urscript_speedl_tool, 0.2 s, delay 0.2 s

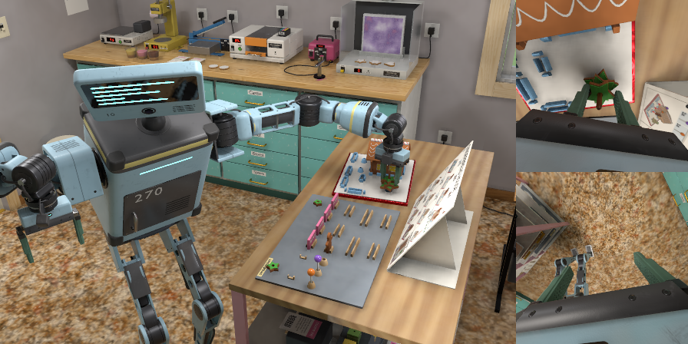R -524 751 1008, 0 100 0, -83 0 -56, 110. L 435 945 1612, 1 100 0, 75 -1 -66, 44. Base. Camera 1012, -2 49 87, 100 4 0

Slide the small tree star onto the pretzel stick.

speedl(in_tool([0.000, 0.000, 0.000, 0.00, 0.00, 0.00]), a=5) # right
rq_move(0) # right
speedl(in_tool([0.000, 0.000, 0.000, 0.00, 0.00, 0.00]), a=5) # left
rq_move(123) # left
set_base([0.000, 0.000, 0.00])
